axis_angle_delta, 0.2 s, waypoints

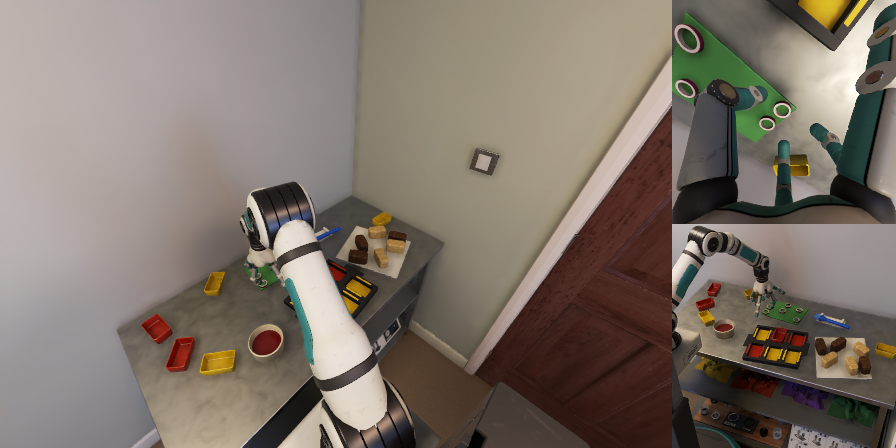R 664 -177 95, 6 -4 -100, 27 96 -2, 71, tips 0 -44 147, 112 -36 129, 26 35 146, -26 35 146, -112 -36 129. Base. Camera 4 124 866, 55 -56 -62, -71 -70 0

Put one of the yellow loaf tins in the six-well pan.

position: 4.0 3.9 0.0; rotation: 0.00 -0.19 -0.98 7.1; gripper: 7.1; thumb: 0.0 0.0 0.0; index: 0.0 0.0 0.0; middle: -0.1 0.0 0.0; ring: 0.0 0.0 0.0; little: 0.0 0.0 0.0
base: 0.0 0.0 0.0
